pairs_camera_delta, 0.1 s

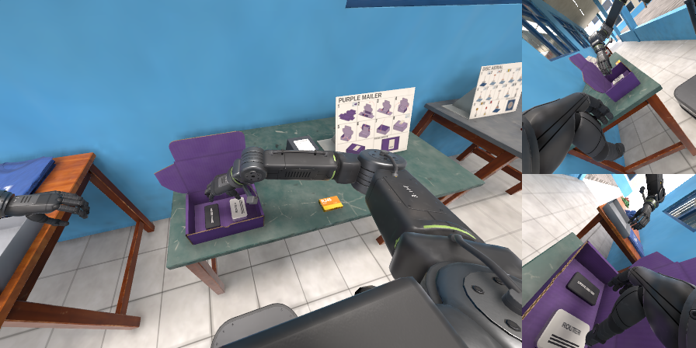R -119 79 575, -3 50 87, -100 4 -6, 76, tips 13 -5 105, 18 84 106, 4 83 106, -11 84 102, -24 84 88. L -520 125 484, 19 60 78, -89 44 -12, 40, tips 12 -13 104, 18 -66 105, 4 -66 105, -10 -66 102, -23 -68 92. Base. Camera 1374, 0 -67 -74

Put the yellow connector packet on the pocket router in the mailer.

R: position x=+58 y=-6 z=+4 rotation rx=+0.0 ry=+7.6 rz=+9.3 grip=-1 thumb thumb_x=+0 thumb_y=+0 thumb_z=+0 index index_x=+0 index_y=+0 index_z=+0 middle middle_x=+0 middle_y=+0 middle_z=+0 ring ring_x=+0 ring_y=+0 ring_z=+0 little little_x=+0 little_y=+0 little_z=+0 | L: position x=+0 y=+0 z=+0 rotation rx=+0.0 ry=-0.1 rz=+0.1 thumb thumb_x=+0 thumb_y=+0 thumb_z=+0 index index_x=+0 index_y=+1 index_z=+0 middle middle_x=+0 middle_y=+0 middle_z=-1 little little_x=+0 little_y=+0 little_z=+0 | base forward=+0 left=+0 turn_left=+0.0
